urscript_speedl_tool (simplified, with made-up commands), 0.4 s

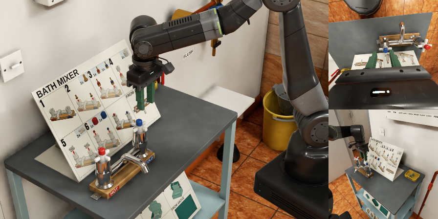R -56 827 1264, 0 100 0, -58 0 -82, 36. Base. Camera 1046, 0 56 83, 100 0 0

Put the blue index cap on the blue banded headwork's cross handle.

speedl(in_tool([0.179, -0.072, -0.096, 0.00, -0.01, 0.00]), a=5)
rq_move(11)
set_base([0.000, 0.000, 0.000])
